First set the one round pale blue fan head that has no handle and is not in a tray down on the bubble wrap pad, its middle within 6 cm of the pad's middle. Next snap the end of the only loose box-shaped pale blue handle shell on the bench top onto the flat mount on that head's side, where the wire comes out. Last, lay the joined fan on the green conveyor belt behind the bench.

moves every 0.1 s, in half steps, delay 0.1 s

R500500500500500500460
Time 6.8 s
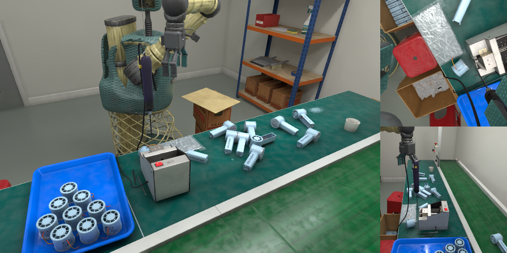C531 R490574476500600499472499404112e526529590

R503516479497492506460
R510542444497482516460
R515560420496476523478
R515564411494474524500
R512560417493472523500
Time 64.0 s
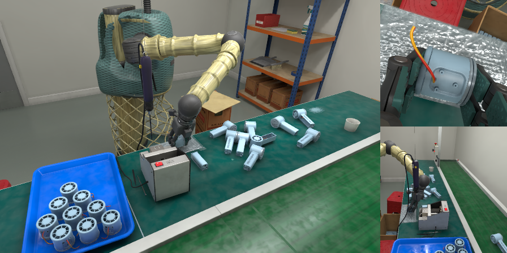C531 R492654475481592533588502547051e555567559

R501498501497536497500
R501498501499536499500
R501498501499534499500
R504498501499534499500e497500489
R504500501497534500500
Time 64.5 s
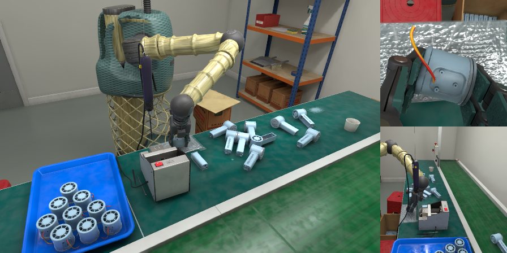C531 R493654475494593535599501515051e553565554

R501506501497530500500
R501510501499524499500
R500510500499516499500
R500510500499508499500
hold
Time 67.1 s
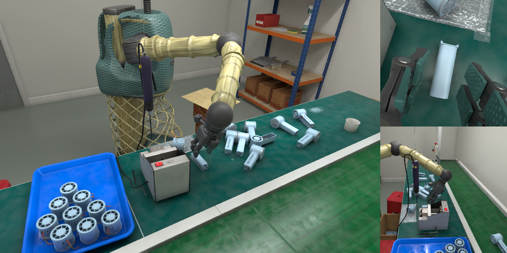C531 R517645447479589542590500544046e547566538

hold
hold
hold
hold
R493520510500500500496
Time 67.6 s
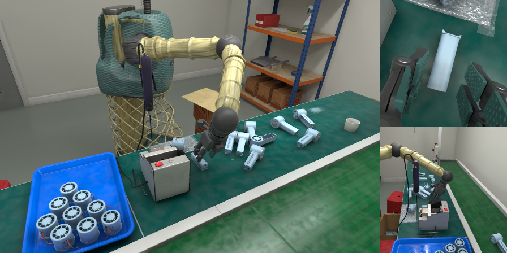C531 R520647446477588541588500548046e547568537

R487538521
R487544523
R491538519
R492528515
R493518510
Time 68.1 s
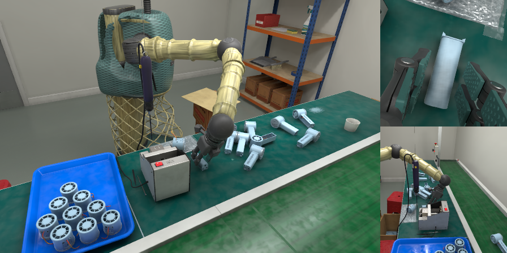C531 R517656450477588541588500548042e548571539

R497508506
hold
hold
R499500501500500500473
hold
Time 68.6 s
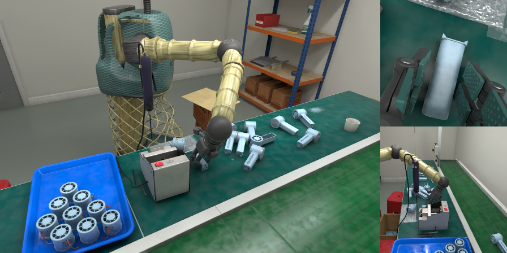C531 R516659451477588541588500548042e549573540

hold
R500498500
hold
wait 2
R500470503493508505500
R499442504486516512500
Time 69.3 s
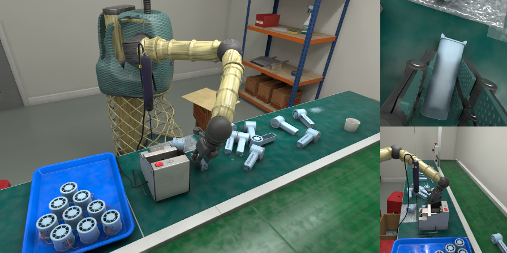C531 R516659451477588541588500548028e549573540

R495442509481520515500
R493460510480522517500
R491474510480522520500e518524543
R491478510478522521500
R492478512478524521500
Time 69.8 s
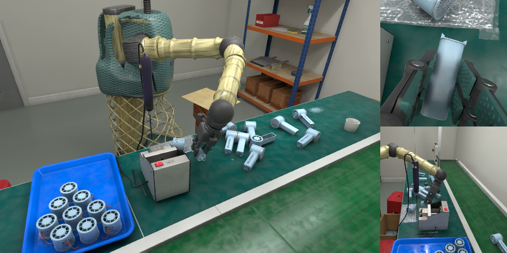C531 R515647453472591531594519529028e553572550

R492476512478524521500
R492478512478524521500
R492480512478524521500
R491478513477524520500
R491478513478524518500
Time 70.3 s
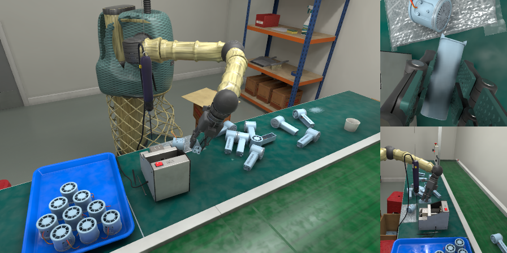C531 R513641456460590519592540502028e556579562

R491478510478524518500
R488480511478524521500
R488484511478524521500
R485486511478524521500
R484488509478524521500
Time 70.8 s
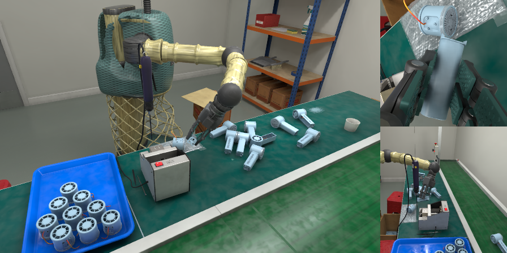C531 R510636459448585511580553472028e558588570

R482490511478524521500
R482490511477524520500
R482490511478524518500
R482488508480524520500e495552506
R482490508478524521500e493556505
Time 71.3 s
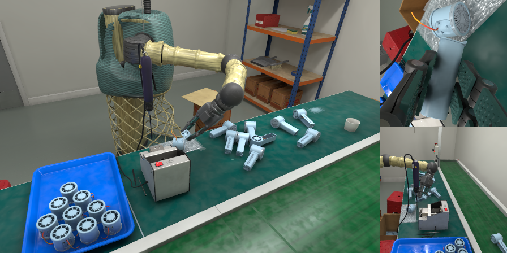C531 R505633462436576508560556444028e558599575

R484492509478524521500
R482490511477524520500
R481488510477524520500
R481490510480524520500
R484490509480524520500
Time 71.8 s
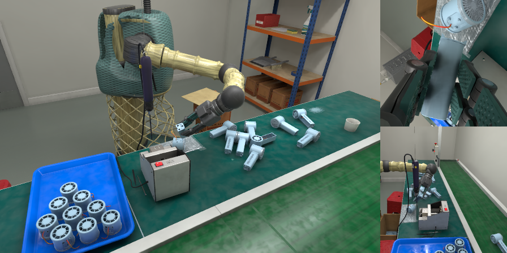C531 R500630464425565509535551421028e556612576

R484492509480524520500
R484496512478524521500
R485498511477524520500
R488502511478524518500
R489504509481522518500
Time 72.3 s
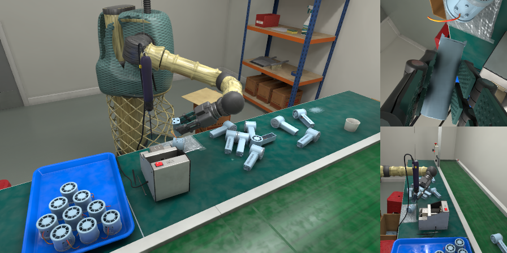C531 R496629467416553515507537407028e553624574

R491504508484518515500
R493502505489512509500
R497500503496506504500
R499500501499502501500
hold
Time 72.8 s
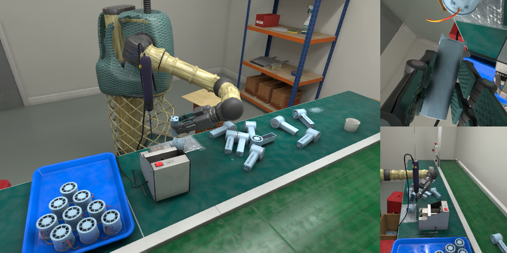C531 R494630468413546521490525404028e551631572

hold
hold
Re507482504
Re516458509
Re520442510
Re519442509
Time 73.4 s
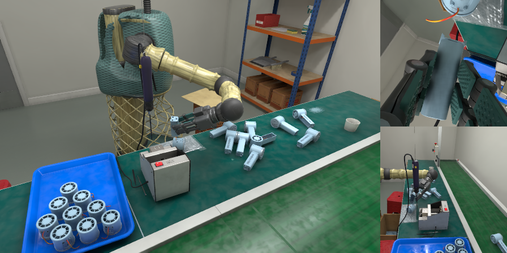C531 R494630468413546521490525404028e552627573

Re515450508
hold
Re503488503
hold
hold
